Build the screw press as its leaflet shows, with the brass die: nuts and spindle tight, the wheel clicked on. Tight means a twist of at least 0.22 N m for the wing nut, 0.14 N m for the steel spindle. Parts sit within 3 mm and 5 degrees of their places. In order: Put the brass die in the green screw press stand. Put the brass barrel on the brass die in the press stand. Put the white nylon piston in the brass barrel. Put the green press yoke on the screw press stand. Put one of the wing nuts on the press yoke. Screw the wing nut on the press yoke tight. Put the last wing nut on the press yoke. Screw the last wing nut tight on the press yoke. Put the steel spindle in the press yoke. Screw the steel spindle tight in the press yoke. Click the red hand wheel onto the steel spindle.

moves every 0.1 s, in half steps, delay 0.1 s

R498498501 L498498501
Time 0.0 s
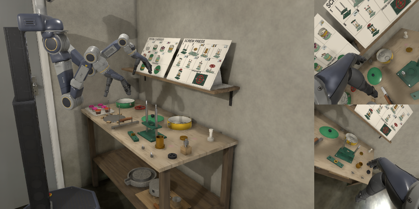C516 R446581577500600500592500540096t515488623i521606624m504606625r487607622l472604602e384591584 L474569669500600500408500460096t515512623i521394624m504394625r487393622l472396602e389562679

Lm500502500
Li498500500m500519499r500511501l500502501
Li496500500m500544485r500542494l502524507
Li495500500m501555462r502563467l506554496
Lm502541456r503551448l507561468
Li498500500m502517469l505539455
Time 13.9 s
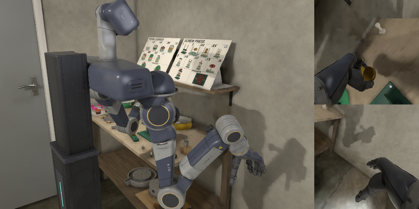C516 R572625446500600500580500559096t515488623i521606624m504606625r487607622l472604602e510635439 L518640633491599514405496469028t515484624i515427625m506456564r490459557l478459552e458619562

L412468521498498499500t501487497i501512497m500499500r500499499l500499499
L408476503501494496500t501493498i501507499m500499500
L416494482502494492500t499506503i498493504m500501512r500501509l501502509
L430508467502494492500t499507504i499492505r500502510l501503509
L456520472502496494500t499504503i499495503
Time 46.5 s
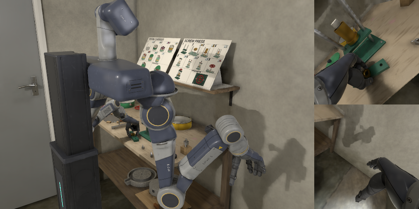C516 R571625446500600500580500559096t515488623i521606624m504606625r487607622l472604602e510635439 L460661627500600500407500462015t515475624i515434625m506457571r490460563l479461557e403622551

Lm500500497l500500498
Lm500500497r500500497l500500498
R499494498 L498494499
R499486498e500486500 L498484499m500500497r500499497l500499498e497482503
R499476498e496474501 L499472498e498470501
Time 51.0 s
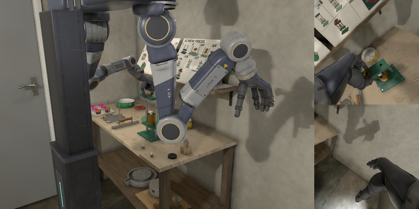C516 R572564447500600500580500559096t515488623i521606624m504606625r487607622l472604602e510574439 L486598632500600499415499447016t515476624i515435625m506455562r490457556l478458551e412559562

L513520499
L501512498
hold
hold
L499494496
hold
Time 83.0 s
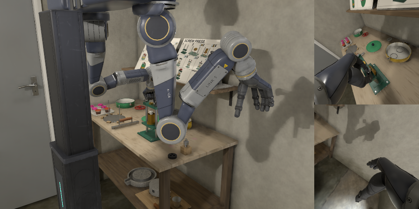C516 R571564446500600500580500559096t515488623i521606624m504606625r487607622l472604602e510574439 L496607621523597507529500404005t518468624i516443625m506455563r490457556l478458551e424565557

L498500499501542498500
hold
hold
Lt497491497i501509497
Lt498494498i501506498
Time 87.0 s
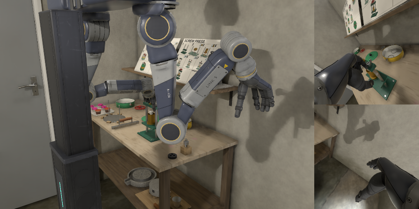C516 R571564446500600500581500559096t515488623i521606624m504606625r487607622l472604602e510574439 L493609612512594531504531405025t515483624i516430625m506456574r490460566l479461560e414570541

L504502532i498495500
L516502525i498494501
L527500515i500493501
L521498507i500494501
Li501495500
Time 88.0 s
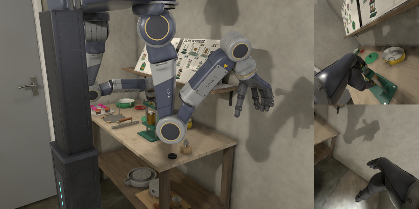C516 R571564446500600500580500559096t515488623i521606624m504606625r487607622l472604602e510574439 L497610618511594531504531405030t515483624i515420625m506456574r490460566l479461560e419569546

L515498489i501503500
L522498481i501504500
L515498473
L506498469i500505500e501504490
L494500467i500506500e492506482
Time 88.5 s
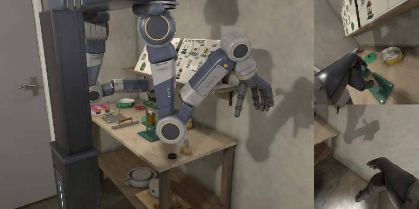C516 R572564447500600500580500559096t515488623i521606624m504606625r487607622l472604602e510574439 L501610614511594531504531405030t515483624i515420626m506456574r490460566l479461560e421570546

L483500471e486506474
L472498480i500507499
L467500491i500507499
L466500506
L469500517
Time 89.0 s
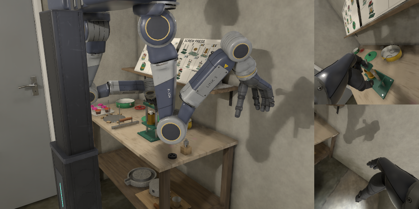C516 R572564446500600500580500559096t515488623i521606624m504606625r487607622l472604602e510574439 L496610609511594531504531405026t515483624i516428625m506456574r490460566l479461560e417571541

L478500527i499499500
L490502532i499497500
L502502532i498495501
L513502528i498493501
L524502519i499491501
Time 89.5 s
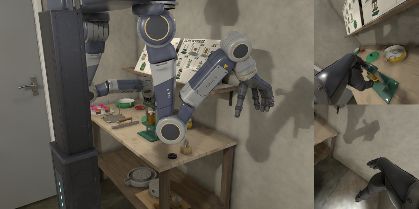C516 R571564446500600500580500559096t515488623i521606624m504606625r487607622l472604602e510574439 L493610616511594531504531405025t515483624i515430625m506456574r490460566l479461560e415570543

L530500506i500493500
L529498493i501494500
L526498480
L516498471
L504498468i501503500e499504487
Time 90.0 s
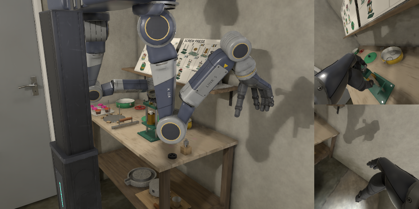C516 R572564447500600500580500559096t515488623i521606624m504606625r487607622l472604602e510574439 L500610615511595531505531405031t515483624i514418625m506456574r490460566l479461560e421570547

L492498467i501505500e490504481
L480498472i501507500
L472498482i501508500
L464498495i499508500
L465500509i499506500
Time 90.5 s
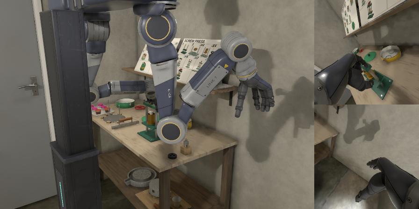C516 R572564446500600500580500559096t515488623i521606624m504606625r487607622l472604602e510574439 L497610609512594531503531405029t515483624i517422626m506456574r490460566l479461560e418571541

L470500521i498504500
L478500527
L489500534495496503500i498498500
L503498536482496508500i498495500
L515494531470496511500i498494500
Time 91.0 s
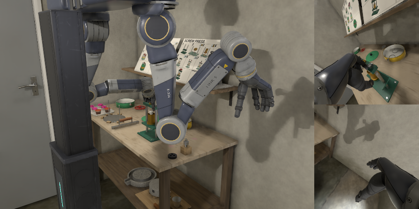C516 R571564446500600500580500559096t515488623i521606624m504606625r487607622l472604602e510574439 L493610615510596528504528404025t515483624i515430625m506456574r490460566l479461560e415569543

L526490521464494511500i499493500
L528490513466490510500i500494500
L522490510476486506500
L510492509485482502500i501498500
L491496510494482500500i501500500
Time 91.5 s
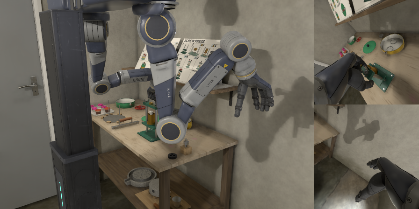C516 R572564447500600500580500559096t515488623i521606624m504606625r487607622l472604602e510574439 L498608619500600501513501401029t515483624i514421625m506456574r490460566l479461560e427564561

L482498512500484500500i501502500
hold
L495500503
hold
hold
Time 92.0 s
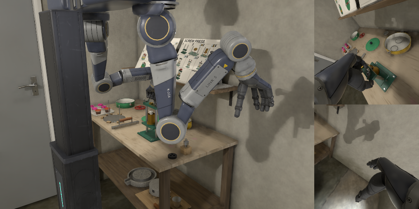C516 R571564446500600500580500559096t515488623i521606624m504606625r487607622l472604602e510574439 L496608621500600500522500402028t515483624i515423625m506456574r490460566l479461560e430562563

L499498498500492500500t500495500i500505500
L499498498500484500500
L499498498500478500500t500495500i500505500e519492513
L499498498500476500500t500496500i500505500
L499500498500480500500t500496500i500505500
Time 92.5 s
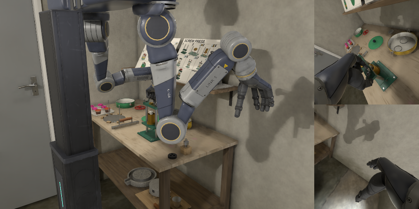C516 R572564446500600500580500559096t515488623i521606624m504606625r487607622l472604602e510574439 L496608621500600500534500406021t515478624i515428625m506456574r490460566l479461560e432562564

L499498498500486500500t500496500i500505500
L498498499500490500500t500496500i500505500
L498498499500494500500t500495500i500505500
Lt500495500i500505500
L499500498500502500500t500495500i500505500
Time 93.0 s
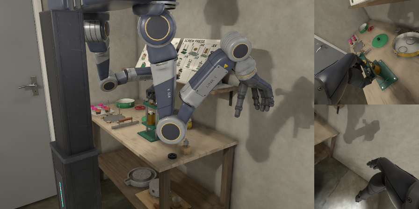C516 R572564446500600500580500559096t515488623i521606624m504606625r487607622l472604602e510574439 L496608621500600500544500410011t515472625i515436625m506456574r490460566l479461560e436561566

L499500498500506500500t500495500i500505500
L498500499500510500500t500500499i501505500
L498500499500516500500t500499500i500502500
L498500499500522500500t501488496i502510496m500500499r500500499l500499499
L499500498500538500500t502477492i504520491m500500497r500500497l501500497e465504491
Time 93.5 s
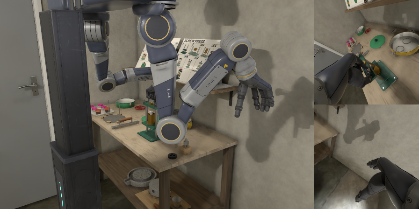C516 R571564446500600500580500559096t515488623i521606624m504606625r487607622l472604602e510574439 L496608621500600500535500406007t515470625i516440626m506456574r490460566l479461560e434561565

L499500498501554498500t502470488i505526487l501500497
L500498500501568498500m500500497r500500497l501499497
L500498500500580500500m500500497r500500497l501500497e439498486
L501498498500584500500i504525488m500500497r500500497l500500498
L501498498500584500500m500500497r500500497l500500498e441474512
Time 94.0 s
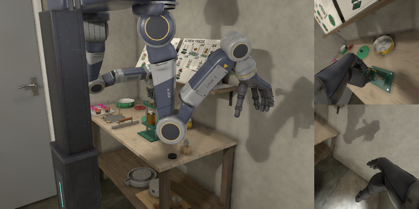C516 R571564446500600500580500559096t515488623i521606624m504606625r487607622l472604602e510574439 L496608621499600500475500403003t516467624i516442625m507456570r490460562l479461555e421563561

L501498498501584498500
L501498496501584498500i505526488m500500497r500499497l500499498
L502498494498582499500
L503500495498580499500
L503500495500578500500t493474489i505527487m500500497r499499499l500499498
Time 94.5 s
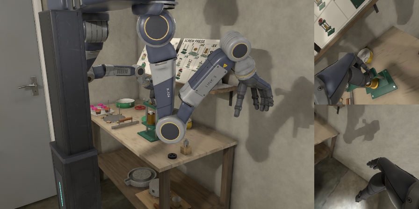C516 R571564447500600500580500559096t515488623i521606624m504606625r487607622l472604602e510574439 L496608622499600500414499448002t523466624i516441625m507456566r490460558l479460553e407552569

L502500492500578500500
L503498490498574499500
L503498490498568499500t487474489i505527487m500499499r500499499
L501498490499550498500
L499498487498526499500t484475489i505528487r500499499l500499500
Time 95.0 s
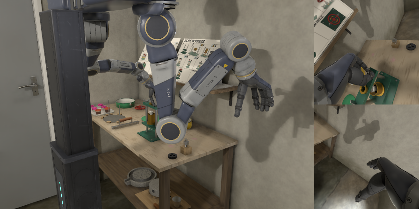C516 R572564447500600500580500559096t515488623i521606624m504606625r487607622l472604602e510574439 L497608622500600501400500510001t527465624i516442625m507455563r490458557l478459551e412544578

hold
Lt483475489i505528486r500499499
Lt486476490i505528487
L501496490500492500500t494489496i502514495
L501494490500474500500t501500500i500500501r500501500e479502493
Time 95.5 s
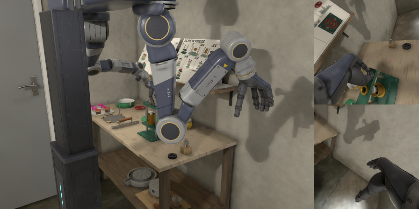C516 R571564447500600500580500559096t515488623i521606624m504606625r487607622l472604602e510574439 L497608622500600500401500513002t526465624i516442625m507455563r490457556l478458551e414544579

L499490489498464501500t501501500i500498500
L500484492498464501500t501502500i500497500
L502474492500472500500t501503500i500497499
L503462490500486500500t497509500i500492499m500501503r500501502l500501501
L514468477499482504500t493515500i500483499m500502504r500501506l501503503
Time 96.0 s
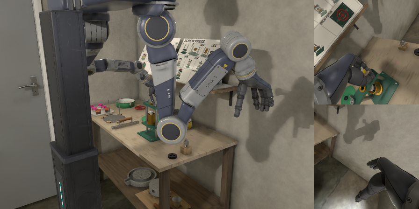C516 R571564446500600500580500559096t515488623i521606624m504606625r487607622l472604602e510575439 L497604621500600500401500485008t526469624i515437625m507455563r490458556l478458551e408544576

L532490455498464508500t492513500i500486500m500501507r500501505l501503504e506510493
L548512436498450508500t493509500i500492500m500501507l501501505e526538480
L555528430496442507500t495504500m499500506r500500502l500500504e544554474
L557538430496440507500m499500504r500500502l500501503
L557542432496440507500r500500502l500500502
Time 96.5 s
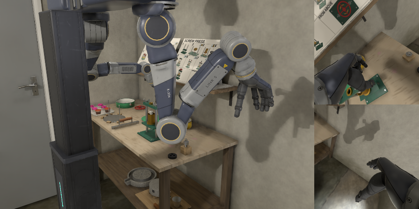C516 R571564446500600500580500559096t515488623i521606624m504606625r487607622l472604602e510574439 L508606607494600495415493447029t516484624i515422625m506457572r490460562l478461557e412550573

L554546434496440507500r500500502l501500502
L552550435494442507500r500500502
L551552437495442505500r500500502e584524478
L551552437493444502500e587512483
L550552436493444502500r500500501e591506482
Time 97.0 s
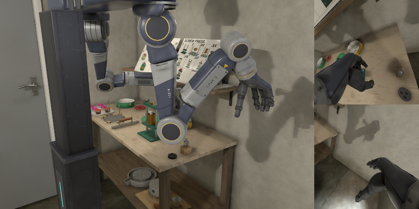C516 R572564446500600500580500559096t515488623i521606624m504606625r487607622l472604602e510574439 L523620589493599486456485411030t516484624i515422625m506457574r490460565l479461559e433561565

L549554438493444502500e594500481
L546554444494450500500e590494480
L539554452494458500500
L528548464496468499500
L514538479498482499500
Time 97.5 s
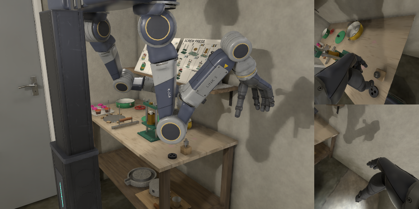C516 R572564446500600500580500559096t515488623i521606624m504606625r487607622l472604602e510574439 L536635573499598478501478402030t516484624i515422625m506457574r490460566l479461559e457561559

L504524493498494499500
L499510498
hold
L498498499501500498500
hold
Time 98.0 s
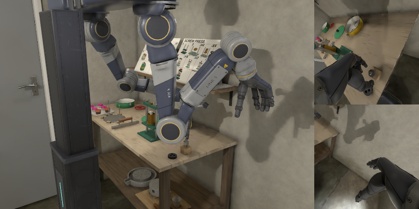C516 R572564446500600500580500559096t515488623i521606624m504606625r487607622l472604602e509574439 L537640572501597477506477403030t516484624i515422625m506457574r490460566l479461559e462561557

hold
L498514499t500495500i500504500
L496528499
L496534499i500504500
L498534499t499496500i499504500
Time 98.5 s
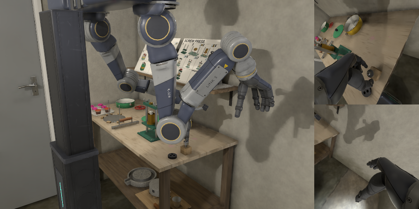C516 R572564446500600500580500559096t515488623i521606624m504606625r487607622l472604602e509574439 L537644572502597477506477403024t516480624i515425625m506457574r490460566l479461559e463561556

L498524501
L498510501t500497500i500504500
L498502499t500497500i500504500
Lt500497500i500504500
Lt500496500i500504500
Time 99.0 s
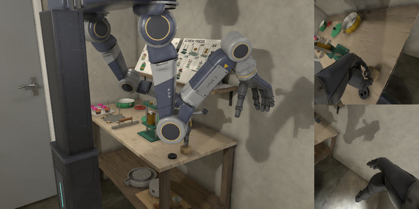C516 R572564446500600500580500559096t515488623i521606624m504606625r487607622l472604602e510574439 L537648572501597477506477403017t515476624i515430625m506457574r490460566l479461559e465561554

Lt500496500i500504500
Lt500496500i500504500
L498500499t500498499i500503499
Lt500492498i501509498m500500498r500500498l500500498
Lt501485496i502515496m500500497r500500497
L498496499t501484496i502516496l501500497
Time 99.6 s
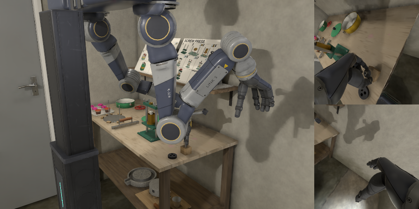C516 R572564446500600500580500559096t515488623i521606624m504606625r487607622l472604602e510574439 L537649572502597478506478403013t515473624i515433625m506457573r490460565l479461558e465561554

L498478499t501483495i502516495m500500497r500500497
L498460499t502483495m500500497r500500497l501499497
L496450499m500500497
L496444501500498500500i503517495m500500497r500500497l500500498e487496519
L491434510500494500500m500500497l500500498
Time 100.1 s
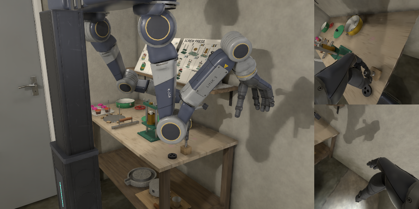C516 R572564446500600500580500559096t515488623i521606624m504606625r487607622l472604602e510574439 L537640572502597478506478403011t515472624i515434625m506457568r490460560l479460555e462561556

L484426521498488501500m500500497r500499497l500500498
L473424539496476501500
L466424553496468499500m500499498l500499499
L457426561496464499500r499499499l500499499
L454430565496462499500e483486527
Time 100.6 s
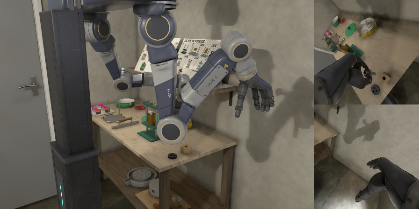C516 R572564446500600500580500559096t515488623i521606624m504606625r487607622l472604602e510574439 L531620582507597476526475407012t515472624i516434625m506456564r491459557l479460552e456560561

L454432565496460499500e486484529
L454434567496458499500t502484496m500499499r500499499l500499499e491484527
L454434567496458499500e493482525
L452436566496458499500e493478525
L450438566498458499500e495476528
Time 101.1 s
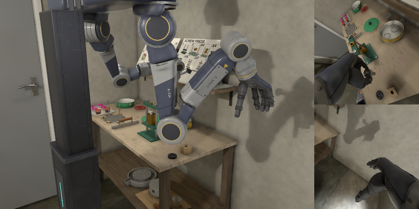C516 R572564446500600500580500559096t515488623i521606624m504606625r487607622l472604602e510574439 L519602600518596477559471425012t515472624i516434625m506455563r490458556l478458551e452557568

L449440567500456500500e497474528
L447444569500454500500e497474528
L441450567500454500500e495474528
L433462565501452502500e493474525
L428474562503450505500
